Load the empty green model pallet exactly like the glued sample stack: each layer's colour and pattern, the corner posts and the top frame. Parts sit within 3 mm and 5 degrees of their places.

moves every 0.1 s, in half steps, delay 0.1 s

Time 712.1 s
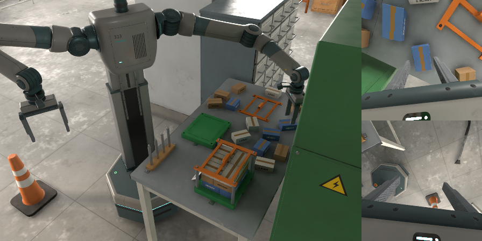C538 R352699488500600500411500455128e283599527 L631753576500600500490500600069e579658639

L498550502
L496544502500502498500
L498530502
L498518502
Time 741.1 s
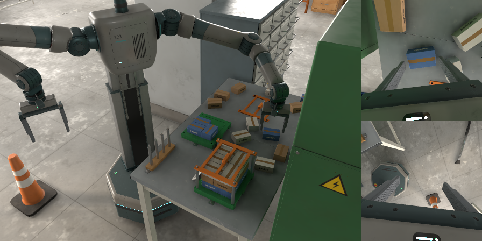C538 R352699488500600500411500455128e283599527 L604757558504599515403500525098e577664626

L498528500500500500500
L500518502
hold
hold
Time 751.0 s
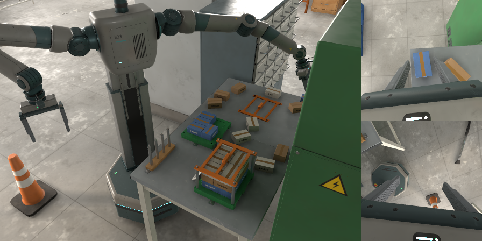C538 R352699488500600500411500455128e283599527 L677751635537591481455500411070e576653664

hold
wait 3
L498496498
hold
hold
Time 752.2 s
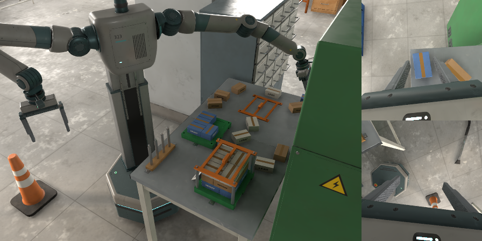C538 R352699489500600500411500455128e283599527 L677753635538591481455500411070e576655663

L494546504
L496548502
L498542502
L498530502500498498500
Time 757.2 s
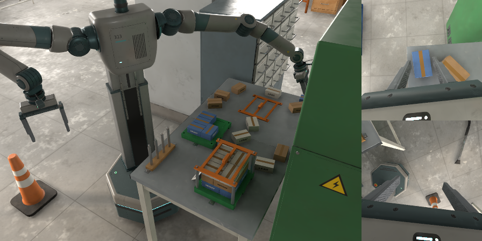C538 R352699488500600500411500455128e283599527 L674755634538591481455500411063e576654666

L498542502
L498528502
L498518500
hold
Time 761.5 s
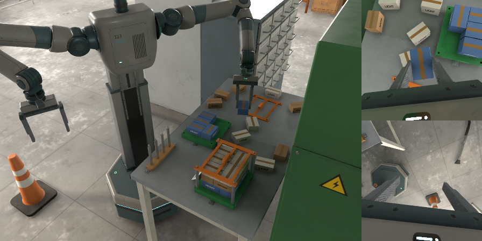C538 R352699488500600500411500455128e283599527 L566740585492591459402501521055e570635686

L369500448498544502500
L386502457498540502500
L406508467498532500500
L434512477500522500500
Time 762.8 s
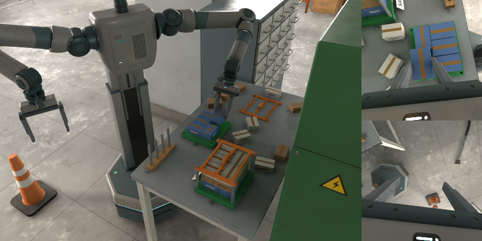C538 R352699488500600500411500455128e283599527 L536743572478591464415500553055e575648671

L504536496
L500544496
L496544498
L496540496
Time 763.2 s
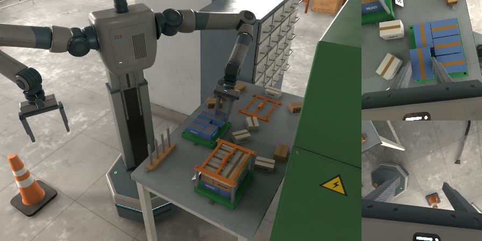C538 R352699488500600500411500455128e283599527 L537749571477590464415500553055e575650669

L496532498
L498526500
L500516500
L500510502
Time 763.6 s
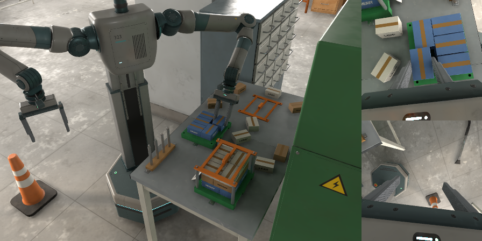C538 R352699488500600500411500455128e283599527 L537754571478591464415500553055e576654667

hold
hold
hold
L498500502500500500510
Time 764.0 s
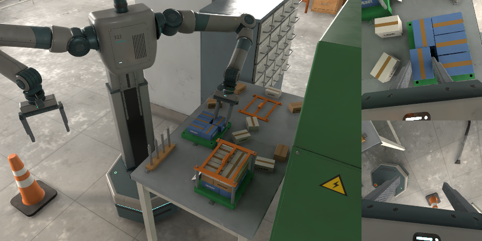C538 R352699488500600500411500455128e283599527 L537755571478590463415501553055e575654667

L498500502500500500507
L498500502
hold
L500498502508500500500
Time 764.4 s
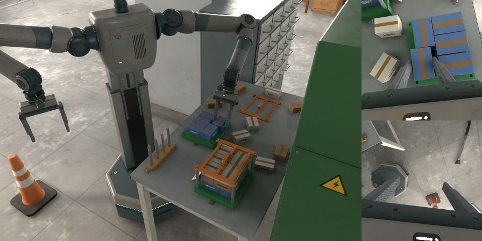C538 R352699488500600500411500455128e283599527 L537755571478590463415501553062e575654667

L502496504522502500500
L502492502536504502500e511514438
L502490504546506503500
L502488504550506503500
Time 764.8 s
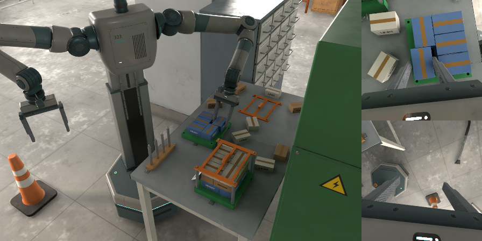C538 R352699489500600500411500455128e283599527 L537755571477594475416493554063e576655663

L502486506550506503500
L502482506550506503500
L502482506550506503500
L500484506542506500500
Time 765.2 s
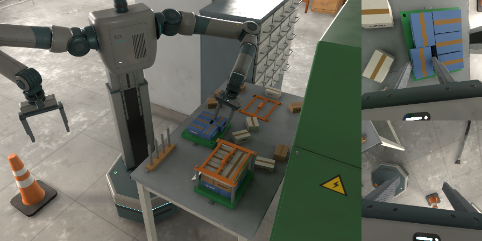C538 R352699488500600500411500455128e283599527 L537753572474596505418475552062e578660646

L494488506
L488492510
L484496514
L480498516
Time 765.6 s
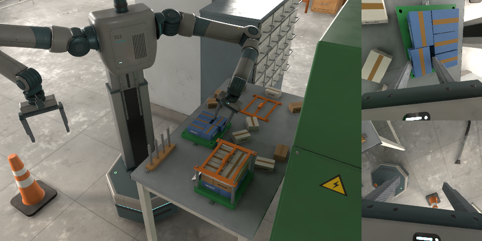C538 R352699488500600500411500455128e283599527 L537751572474595516419469550063e578661639

L482500516
L484500512
hold
L494498506
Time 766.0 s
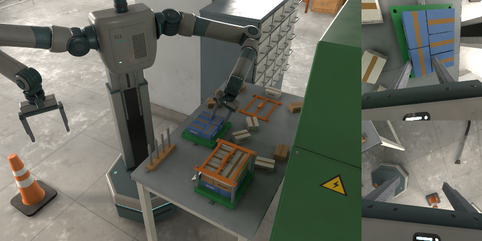C538 R352699488500600500411500455128e283599527 L534751574474595516419469550063e578661640

L496498504
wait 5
L500500504
hold
hold
hold
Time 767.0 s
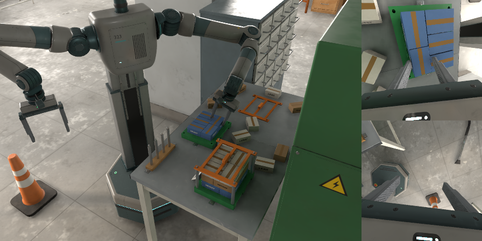C538 R352699488500600500411500455128e283599527 L533751575474595516419469550063e578661640

L504496500
L508492496
L512484498
L518474502500504500500
L542466512500508498500
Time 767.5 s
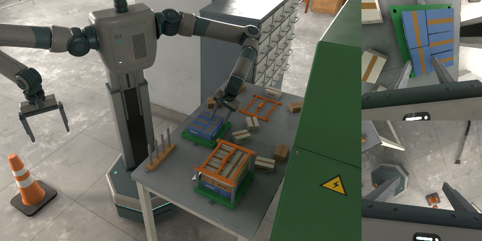C538 R352699488500600500411500455128e283599527 L534750574474595516419469550062e578661640

L570464525500514494500
L602470537498520492500
L625480547498526490500
L641490552496530488500
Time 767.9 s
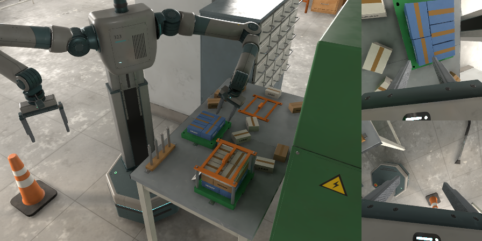C538 R352699488500600500411500455128e283599527 L543746577477596518422471555062e579657645

L647498554496532488500
L649504554496532488500
L649506554496530488504e498476542
L649506554496530488500e498476538
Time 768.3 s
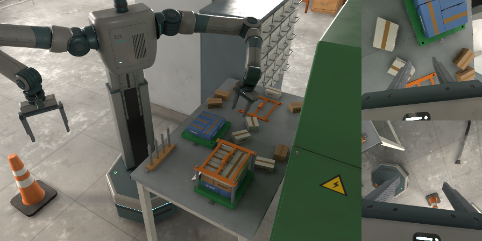C538 R352699488500600500411500455128e283599527 L566745586485597519430476568062e579652654

L649504554496530486500e498478532
L647504554494532486500
L647504552494532488503
L647506552492532488500
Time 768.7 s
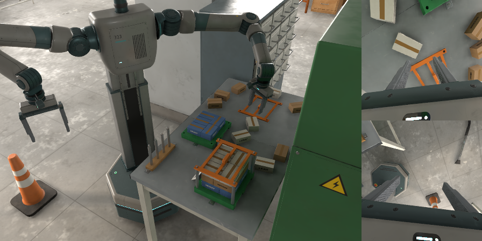C538 R352699488500600500411500455128e283599527 L589746594494598518441482579066e578649660

L649506552492530488500
L649506552492530488500
L649504552492530488500
L647504550492532488500
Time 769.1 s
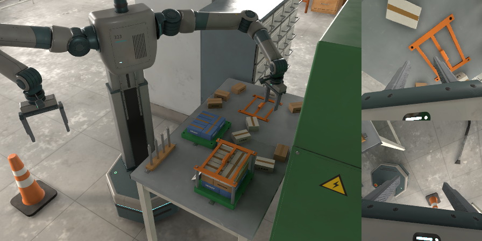C538 R352699488500600500411500455128e283599527 L613747602503599514455488588069e577648664

L645504550492532488500
L641504548490530490500
L635504546490528490500
L620508539492524490500
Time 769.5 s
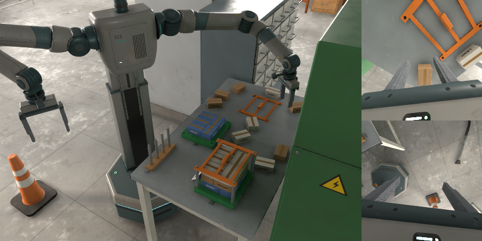C538 R352699488500600500411500455128e283599527 L638748611510599508472495596069e577649662

L598512531494522492500
L566516523496516494500
L540518512
L520512506498504496500
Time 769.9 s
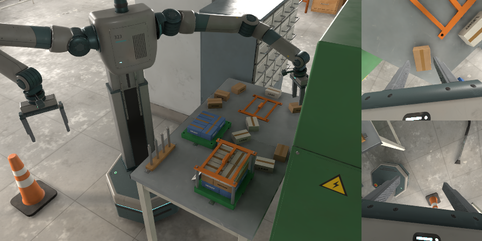C538 R352699488500600500411500455128e283599527 L654751617514599504483499599069e578653657

hold
hold
hold
hold
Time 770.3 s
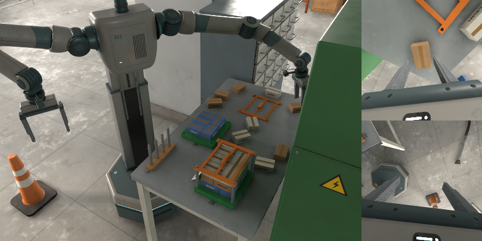C538 R352699488500600500411500455128e283599527 L655752617515599503484500599069e578654657

hold
hold
L496498500
hold
hold
L498496500
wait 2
L498508500
L498522502498500500500
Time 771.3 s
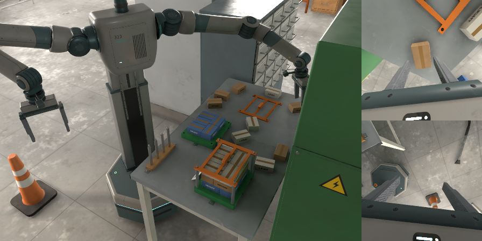C538 R352699488500600500411500455128e283599527 L655752617515599503484500599069e578653657

L496536504
L498544504e498520480
L498544502e498518476
L498540502
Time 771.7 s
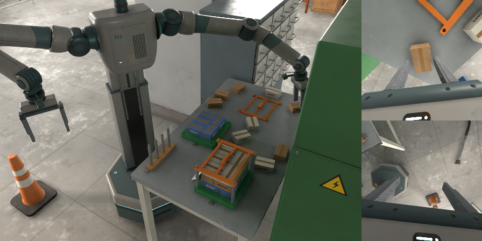C538 R352699488500600500411500455128e283599527 L655758617515599502484500599069e578656655

L498528500
L498516502
hold
hold
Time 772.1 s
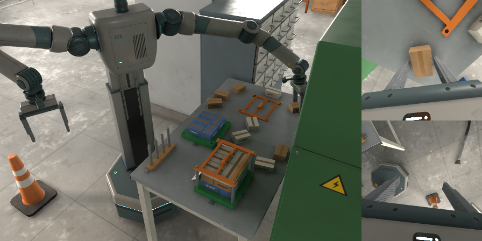C538 R352699488500600500411500455128e283599527 L655763617515599502484500599069e578658652

hold
L498498500500500498475
hold
hold
L498498502500500500500
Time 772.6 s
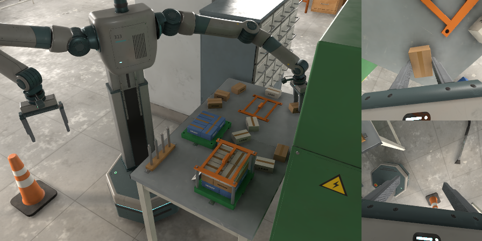C538 R352699488500600500411500455128e283599527 L655763617516599502484500599055e578658652

hold
hold
hold
L498486502
L496472502
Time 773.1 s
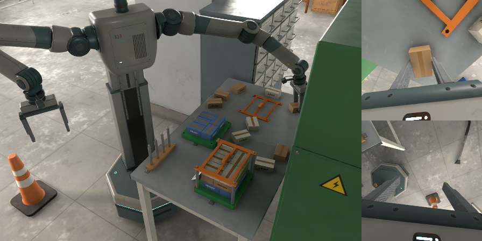C538 R352699488500600500411500455128e283599527 L655763617515599502484500599054e578658652

L490444498
L478422494500504500500
L450408483500508500500
L418410473500512500500
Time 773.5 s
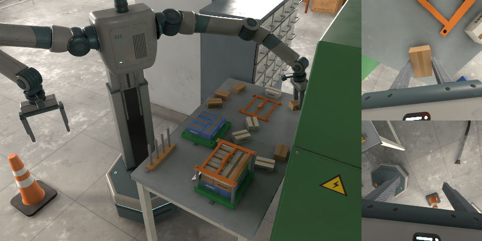C538 R352699488500600500411500455128e283599527 L654757617516599502484500599054e578654656

L390422463500516500500
L373438455500520502500
L363452450500522502500
L357464448500522502500
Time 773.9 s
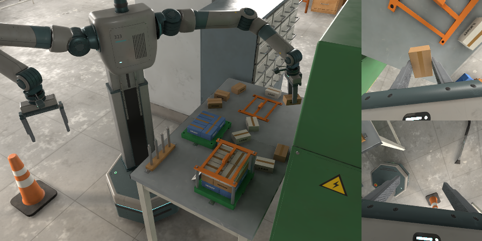C538 R352699489500600500411500455128e283599527 L640744611517599501492500600054e576645669

L355472448500522502500
L353478448500524502500
L353484448500524502500
L353488448500524502500
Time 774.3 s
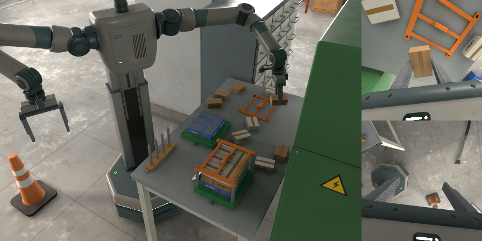C538 R352699488500600500411500455128e283599527 L618739603517599500504500600054e574641675

L353492450500522502500
L351496448500522502500
L353496448500524502500
L353496448500524502500
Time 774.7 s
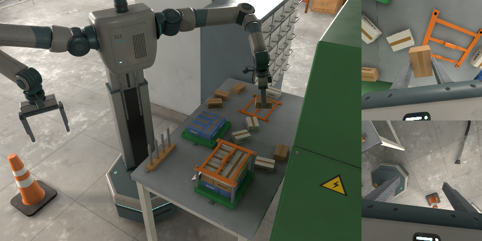C538 R352699488500600500411500455128e283599527 L595738594516599498517500599054e574642675

L353496448500524502500
L353498448500522502500e517526438
L353498448500522502500
L355496448500522502500
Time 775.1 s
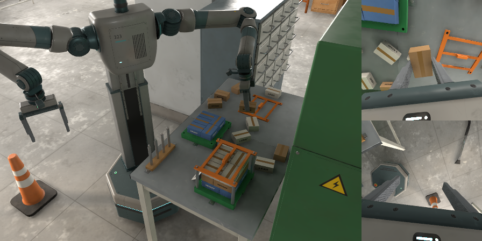C538 R352699488500600500411500455128e283599527 L570738584515599495530500595054e577647665

L357496450500524502500
L355498450500524502500
L359498450500522500500
L365498452500522500500
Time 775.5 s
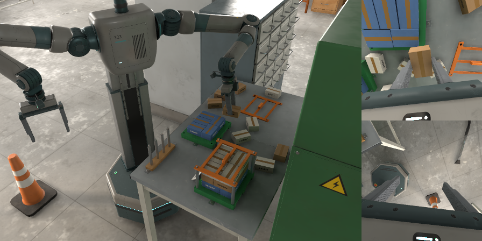C538 R352699488500600500411500455128e283599527 L550738576514599494541500591054e579652654

L382502459500518500500
L402508469500516500500
L432514479
L458516490500508502500
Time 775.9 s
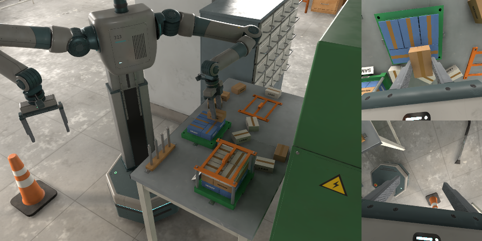C538 R352699488500600500411500455128e283599527 L531738569514599492550499586054e578661636

L478512496
hold
hold
hold
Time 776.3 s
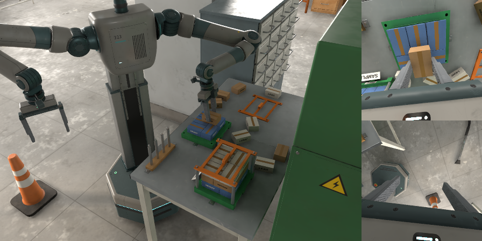C538 R352699488500600500411500455128e283599527 L525740567513599492553500585054e577664631

hold
hold
hold
L502498502
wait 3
L502506500498498498500
L504514500
L502522500
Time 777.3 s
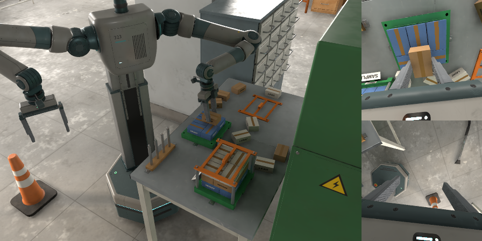C538 R352699488500600500411500455128e283599527 L525741567513599492553500585054e577664631

L502526500
L500524502
L500518502
hold
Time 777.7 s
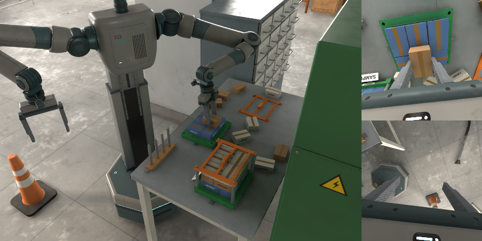C538 R352699488500600500411500455128e283599527 L526745566514599492553500585054e576667631

hold
hold
L500502502500500500512
hold
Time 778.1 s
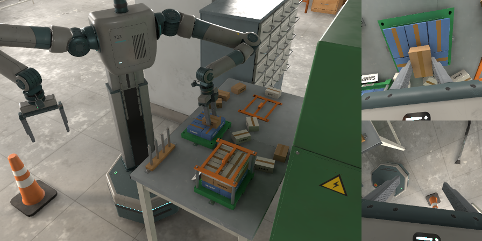C538 R352699488500600500411500455128e283599527 L526746566514599491553500585054e576667631

hold
L500498502
L500496502
L500488502
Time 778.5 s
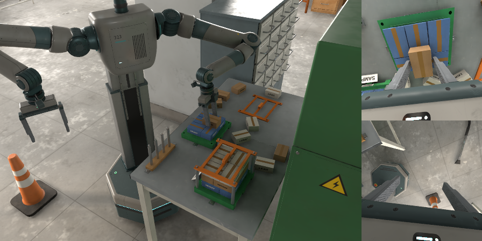C538 R352699488500600500411500455128e283599527 L526746566514599492553500585066e576667631

L502476502
L512458496e506472498
L526442488e510460502
L554440471500498500500e512452508
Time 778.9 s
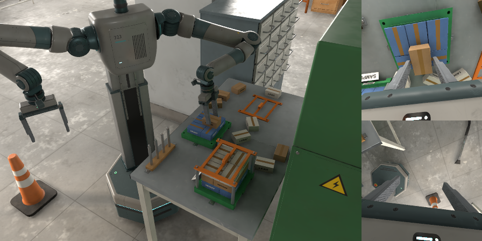C538 R352699488500600500411500455128e283599527 L527741566514599491553500585066e577663631

L581448457500496500500e512454514
L603462443
L617476437500496500510
L623486431498496500500
